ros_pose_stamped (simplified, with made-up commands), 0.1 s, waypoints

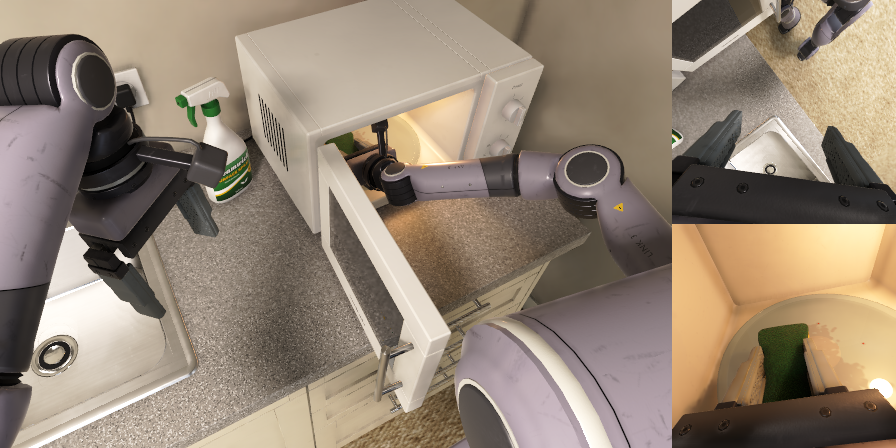R 741 -139 81, 93 -1 -38, 0 -100 1, 45. L 413 243 360, -13 -11 -98, -67 75 0, 94. Camera 94 226 767, 55 -29 -78, -47 -88 0
right_pose: {position: {x: 0.7413, y: -0.1389, z: 0.0808}, orientation: {x: 0.831, y: 0.001, z: 0.557, w: 0.005}}
right_gripper: {position: 0.0450}
left_pose: {position: {x: 0.4126, y: 0.2425, z: 0.3603}, orientation: {x: 0.355, y: -0.931, z: 0.029, w: 0.082}}
left_gripper: {position: 0.0937}

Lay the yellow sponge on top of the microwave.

right_pose: {position: {x: 0.7717, y: -0.1738, z: 0.0759}, orientation: {x: 0.833, y: 0.005, z: 0.553, w: -0.001}}
right_gripper: {position: 0.0434}
left_pose: {position: {x: 0.4136, y: 0.2421, z: 0.3596}, orientation: {x: 0.356, y: -0.931, z: 0.029, w: 0.083}}
